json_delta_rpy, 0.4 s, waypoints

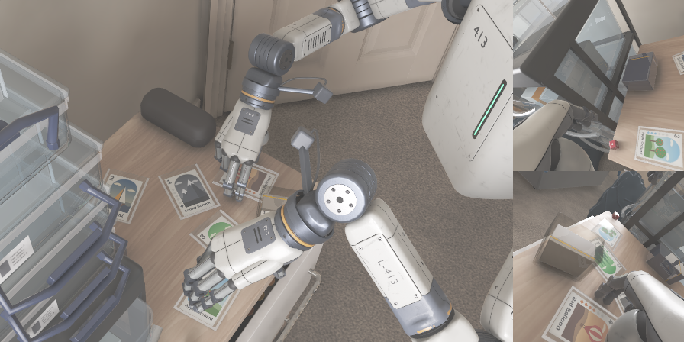R 364 -125 14, 0 1 -100, 57 82 0, 76, tips 15 1 125, 24 92 126, 6 91 125, -10 40 66, -22 39 60. L 447 147 154, 0 0 -100, -100 0 0, 96, tips 15 12 123, 21 -106 124, 4 -106 125, -13 -107 122, -28 -104 102. Camera 586 525 880, -22 -59 -78, -97 22 11

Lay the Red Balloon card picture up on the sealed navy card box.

{"right": {"position": {"x": -0.6, "y": -1.4, "z": -4.0}, "rotation": {"roll": -0.1, "pitch": 0.4, "yaw": -0.2}, "grip": 0.73, "thumb": {"thumb_x": 0.1, "thumb_y": 4.9, "thumb_z": 0.0}, "index": {"index_x": 0.0, "index_y": -4.0, "index_z": 0.0}, "middle": {"middle_x": 0.3, "middle_y": -5.0, "middle_z": 1.2}, "ring": {"ring_x": -0.1, "ring_y": 0.1, "ring_z": -0.8}, "little": {"little_x": 0.2, "little_y": 0.0, "little_z": 0.1}}, "left": {"position": {"x": 0.2, "y": 0.0, "z": -0.5}}}
